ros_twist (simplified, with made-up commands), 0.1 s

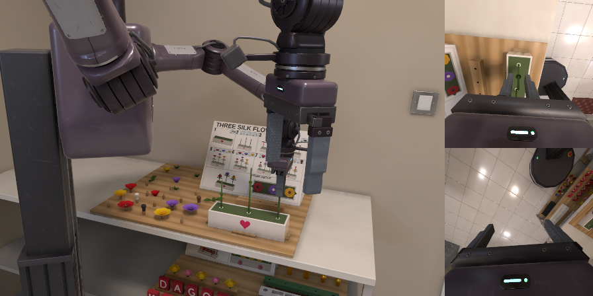R 290 -439 457, 0 0 -100, 0 100 0, 110. L 540 101 168, 0 0 -100, -59 -81 0, 24. Base. Camera 75 -857 622, 26 92 -29, 96 -26 3

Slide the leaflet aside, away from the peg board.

right_twist: {linear: {x: 0.000, y: 0.000, z: 0.000}, angular: {x: 0.00, y: 0.00, z: 0.00}}
right_gripper: {position: 0.110}
left_twist: {linear: {x: -0.001, y: 0.000, z: 0.020}, angular: {x: 0.00, y: 0.00, z: 0.00}}
left_gripper: {position: 0.024}
cmd_vel: {linear: {x: 0.000, y: 0.000}, angular: {z: 0.00}}
